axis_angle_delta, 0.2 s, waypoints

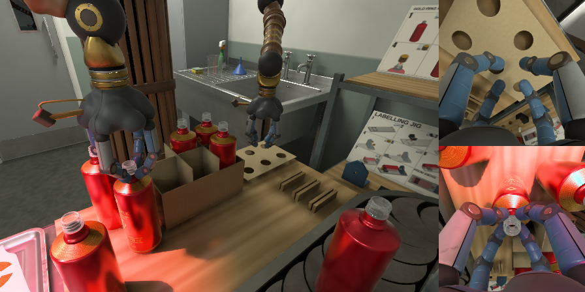R 588 -200 235, 0 0 -100, -75 67 0, 20, tips 0 -20 177, 20 0 178, 0 20 177, -19 -1 177. L 457 305 107, 0 0 -100, -100 -6 0, 42, tips 0 30 179, 30 0 179, 0 -31 179, -31 0 179. Base. Camera 1022 -260 519, -73 48 -49, 54 84 1

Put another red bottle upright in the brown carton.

right position: 0.0 -0.1 2.7; gripper: 0.5; thumb: 0.0 1.6 -1.0; index: -2.5 -0.1 -1.6; middle: 0.0 -2.4 -1.5; ring: 2.2 0.1 -1.4
left thumb: 0.0 0.0 0.0; index: 0.0 0.0 0.0; middle: 0.0 0.0 0.0; ring: 0.0 0.0 0.0
base: 0.0 0.0 0.0
